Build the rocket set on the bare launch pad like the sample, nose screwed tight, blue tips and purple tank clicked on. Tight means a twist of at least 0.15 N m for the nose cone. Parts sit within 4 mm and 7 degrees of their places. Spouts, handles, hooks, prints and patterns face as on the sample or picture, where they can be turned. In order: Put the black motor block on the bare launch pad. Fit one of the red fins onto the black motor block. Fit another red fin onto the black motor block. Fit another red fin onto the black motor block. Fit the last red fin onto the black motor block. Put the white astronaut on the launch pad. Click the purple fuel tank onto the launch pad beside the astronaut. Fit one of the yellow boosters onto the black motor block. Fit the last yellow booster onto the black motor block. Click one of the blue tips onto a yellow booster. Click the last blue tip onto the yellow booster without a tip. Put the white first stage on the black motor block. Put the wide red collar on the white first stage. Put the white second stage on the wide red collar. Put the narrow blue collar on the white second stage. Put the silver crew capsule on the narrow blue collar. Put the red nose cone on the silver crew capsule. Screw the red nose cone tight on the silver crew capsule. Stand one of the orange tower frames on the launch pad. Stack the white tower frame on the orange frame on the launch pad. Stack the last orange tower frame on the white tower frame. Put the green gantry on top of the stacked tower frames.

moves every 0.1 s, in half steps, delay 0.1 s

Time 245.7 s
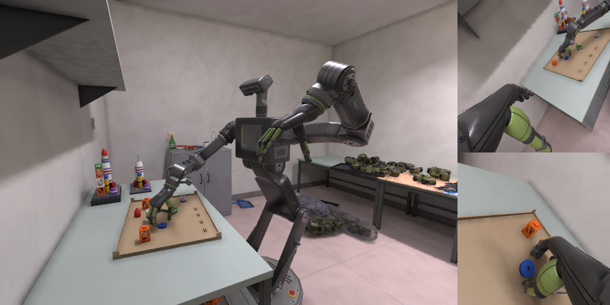C509 R427607462500600500435500424054t515513624i524581625m507582625r490541566l479539560e451561558 L538525381500600501600500496096t515512623i521394624m504394625r487393622l472396602e607509427

R500508502
R500502502
hold
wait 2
Rt500506500i500495500m500495500
hold
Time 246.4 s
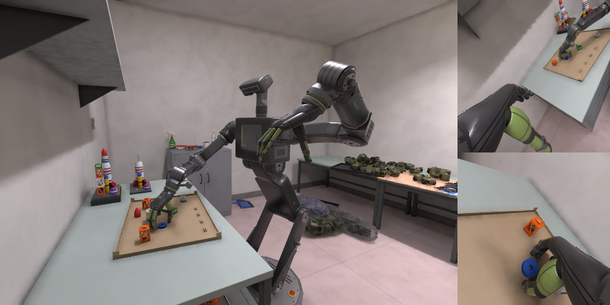C509 R427609462500600500435499424054t515513624i524581625m507582625r490541566l479539560e452562558 L538525381500600501600500496096t515512623i521394624m504394625r487393622l472396602e607509427

Ri500495500m500495500
Rt500504500i500495500m500495500
Rt500503500i500495500m500495500
Rt500503500i500495500m500495500
Rt500503500i500495500m500495500
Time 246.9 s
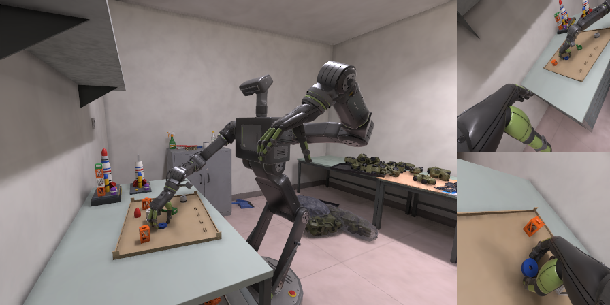C509 R427609462500600500435499424037t515520624i524572625m506573625r490541566l479539560e452562558 L538525381500600501600500496096t515512623i521394624m504394625r487393622l472396602e607509427

Rt500499500i500499500m500495500
Rt500503500i500499500m500499500
Rt501510498i499496499m500498499r500500498l500500498
Rt501518496i499493498m500495497r500500497
Rt501517496i499492498m499493497l501500497
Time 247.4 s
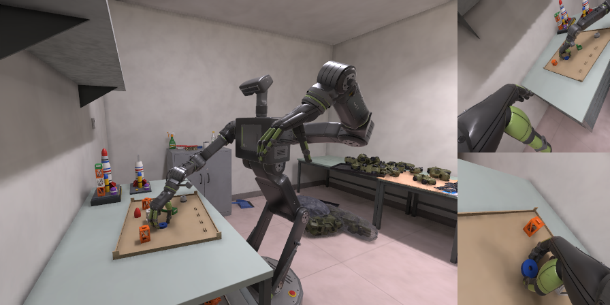C509 R427609462500600500435499424035t515520624i524571625m507570625r490541566l479539559e452562558 L538525381500600501600500496096t515512623i521394624m504394625r487393622l472396602e607509427

R502496502t501517496i499490498m499491497r500500497
R501486504r500500497l501500497
R496470507r500500497
R491452516500504500500m500492498r500500497l500500498
R484436527500506500500r500500497l500500498
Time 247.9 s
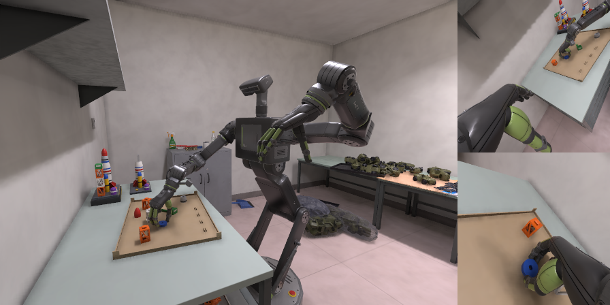C509 R426606462500600500435499424033t515522624i524570625m506570625r490540561l480539555e451562558 L538525381500600501600500496096t515512623i521394624m504394625r487393622l472396602e607509427

R474428546500510500500
R465430560500512500500r499501498l500501498
R458438573500514500500e467478550
R453448580500516500500
R448458585500518500500r500501499l500501499
